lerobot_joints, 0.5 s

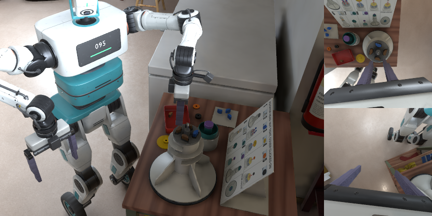R joints -16 121 9 122 112 -67 34, 357 -362 978, 0 0 -100, 0 100 0, 128. L joints 106 12 -94 67 -75 96 95, 531 49 1057, 0 -1 -100, 64 -77 1, 36. Torso joints 369. Base. Camera 1111 -635 1881, -53 54 -66, 70 71 2
{"right_j1.pos": -16.3, "right_j2.pos": 121.4, "right_j3.pos": 9.2, "right_j4.pos": 121.6, "right_j5.pos": 112.2, "right_j6.pos": -67.2, "right_j7.pos": 34.3, "right_grip.pos": 100, "left_j1.pos": 106.4, "left_j2.pos": 11.7, "left_j3.pos": -93.7, "left_j4.pos": 66.8, "left_j5.pos": -75.0, "left_j6.pos": 95.7, "left_j7.pos": 95.4, "left_grip.pos": 28, "t1.pos": 369.4, "forward.pos": 0.0, "left.pos": 0.0, "turn_left.pos": 0.0}

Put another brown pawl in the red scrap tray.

{"right_j1.pos": -16.1, "right_j2.pos": 121.4, "right_j3.pos": 9.2, "right_j4.pos": 121.6, "right_j5.pos": 112.4, "right_j6.pos": -67.4, "right_j7.pos": 34.3, "right_grip.pos": 100, "left_j1.pos": 104.9, "left_j2.pos": 12.5, "left_j3.pos": -96.7, "left_j4.pos": 69.1, "left_j5.pos": -75.1, "left_j6.pos": 91.7, "left_j7.pos": 96.1, "left_grip.pos": 28, "t1.pos": 368.3, "forward.pos": 0.0, "left.pos": 0.0, "turn_left.pos": 0.0}
